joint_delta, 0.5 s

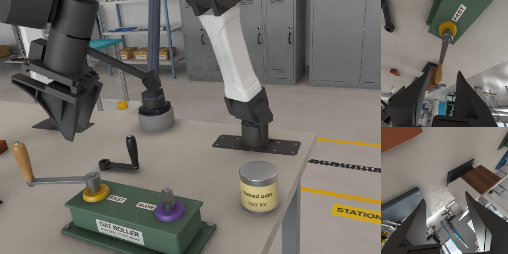R joints -35 -3 116 57 46 -30, 329 -363 114, 50 50 -71, -13 85 51, 75. L joints 25 18 70 73 71 -46, 409 113 185, 15 -42 -89, 96 28 3, 50. Camera 810 520 400, -81 -42 -40, -41 90 -11

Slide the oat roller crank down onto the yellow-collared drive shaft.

done
